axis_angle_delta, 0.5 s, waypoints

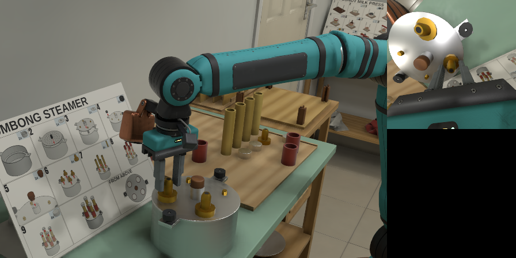R 501 587 966, 0 0 -100, 34 94 0, 35. Camera -23 1442 1514, 45 -81 -39, -86 -51 7

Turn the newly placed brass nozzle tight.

position: 0.1 -0.1 0.0; rotation: 0.01 0.00 1.00 68.1
